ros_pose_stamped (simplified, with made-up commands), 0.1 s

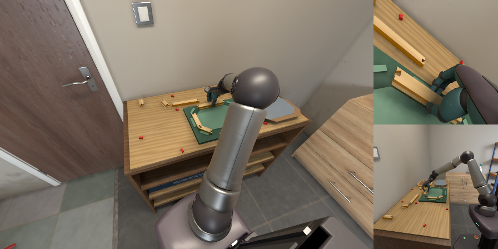R 540 -364 58, 1 -2 -100, 98 -19 1, 19, tips 15 29 124, 23 63 125, 7 63 126, -10 42 56, -22 42 51. Base. Camera 11 113 603, 59 -34 -73, -49 -87 0
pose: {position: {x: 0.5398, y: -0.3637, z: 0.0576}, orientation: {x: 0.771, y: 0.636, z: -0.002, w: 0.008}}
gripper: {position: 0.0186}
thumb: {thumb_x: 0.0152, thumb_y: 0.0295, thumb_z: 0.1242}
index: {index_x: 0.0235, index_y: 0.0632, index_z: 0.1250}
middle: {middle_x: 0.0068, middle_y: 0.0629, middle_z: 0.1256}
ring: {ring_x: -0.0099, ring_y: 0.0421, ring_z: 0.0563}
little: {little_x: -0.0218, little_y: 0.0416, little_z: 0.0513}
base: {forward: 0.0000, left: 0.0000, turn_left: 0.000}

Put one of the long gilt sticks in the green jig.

pose: {position: {x: 0.5398, y: -0.3638, z: 0.0531}, orientation: {x: 0.772, y: 0.636, z: -0.001, w: 0.007}}
gripper: {position: 0.0039}
thumb: {thumb_x: 0.0169, thumb_y: 0.0509, thumb_z: 0.1165}
index: {index_x: 0.0227, index_y: 0.0538, index_z: 0.1222}
middle: {middle_x: 0.0055, middle_y: 0.0517, middle_z: 0.1207}
ring: {ring_x: -0.0104, ring_y: 0.0417, ring_z: 0.0567}
little: {little_x: -0.0212, little_y: 0.0407, little_z: 0.0520}
base: {forward: -0.0002, left: 0.0000, turn_left: 0.000}
